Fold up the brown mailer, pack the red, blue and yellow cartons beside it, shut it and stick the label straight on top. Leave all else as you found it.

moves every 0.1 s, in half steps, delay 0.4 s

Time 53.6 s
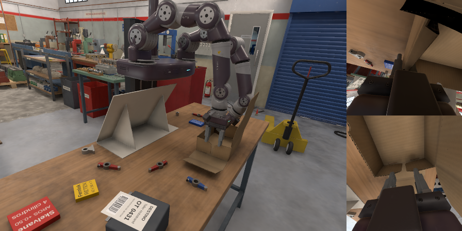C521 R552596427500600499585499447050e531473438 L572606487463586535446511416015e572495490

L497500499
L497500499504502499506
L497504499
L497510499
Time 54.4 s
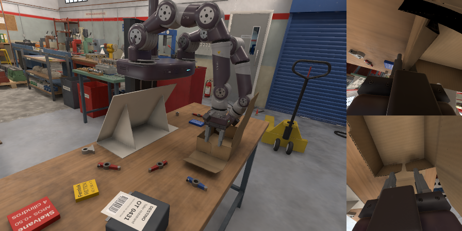C521 R552596428500600499585499447050e531473438 L572607487463586535447510416016e572496490

L496522499
L496522499
L494520500
L494520500
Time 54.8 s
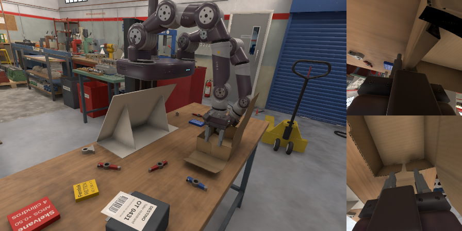C521 R552596428501600499585499447050e531473438 L572608487462586533447509416017e573498490

L494520500
L492518501510502505506
hold
hold
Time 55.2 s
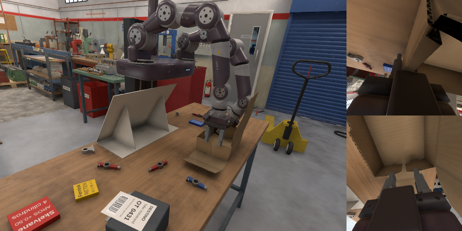C521 R552596428501600499585499447050e531473438 L572610487465588533447510416017e572498490

hold
hold
hold
hold
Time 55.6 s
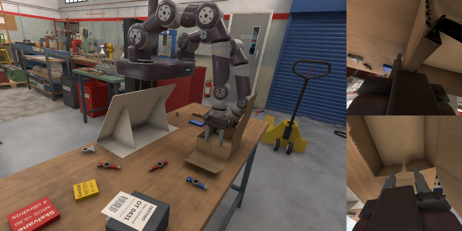C521 R552596428501600499585499447050e531473438 L572610487465588533446510416017e572498490

L492514503508502505507
L493516505
hold
L493516505
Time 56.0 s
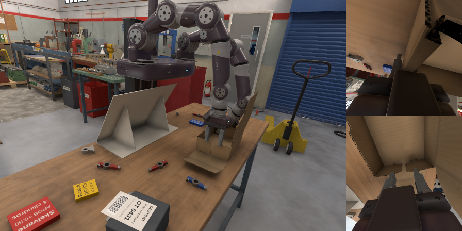C521 R552596428501600499585499447050e531473438 L572610487465588533446510416017e572498490

hold
L493516505
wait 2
R496502501 L493516505509500507509
R496492499501504502494
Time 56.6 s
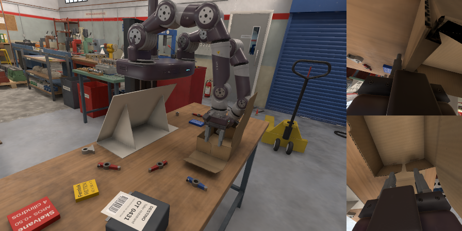C521 R552596428501600499585499447050e531473438 L573610487466588533446510416017e572498490

R492476490501518502500 L493512505
R488464479499536504491 L493510505
R479474465498556505500 L493506505
R469488454496570506491 L493504505
R465494451496572508500 L493504505509502507500
R465496449496574508491
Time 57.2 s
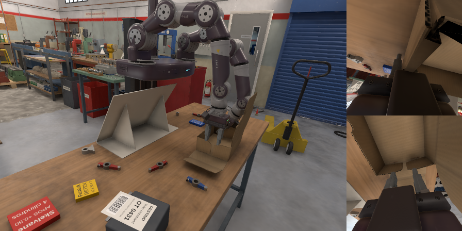C521 R550593426500600500579500439035e529469437 L573610487466588533446510416017e572498490

R461502446502572506500
R459508440508574504492
R458514436511572507500
R458518436513570508491
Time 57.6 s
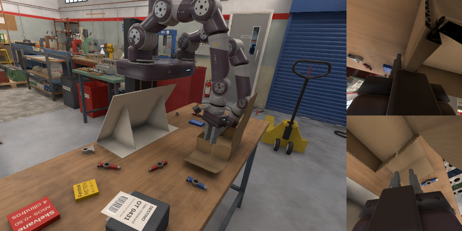C521 R545590418495600499545501411026e526468432 L573610487466588533447511416018e572498490

R460518442513566508500
R465514451512556509500
R475510466507538508500
R487504481504520505500
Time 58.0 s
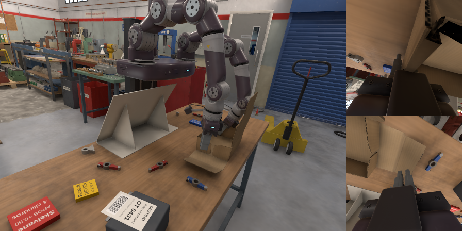C521 R536591405493599508491507401009e519471421 L573610487466588533447511416018e572498490

R495502493501508502500
R500500500
hold
hold
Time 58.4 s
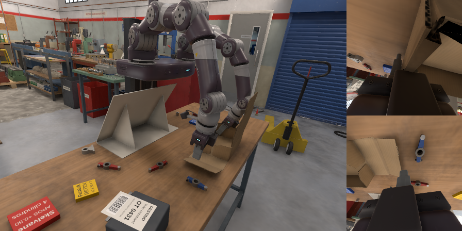C521 R528595394493598520450514414000e512479410 L573610487466588533447511416018e572498490

hold
R502532506505498496500
R504562511510498492500
R504574511514500491500
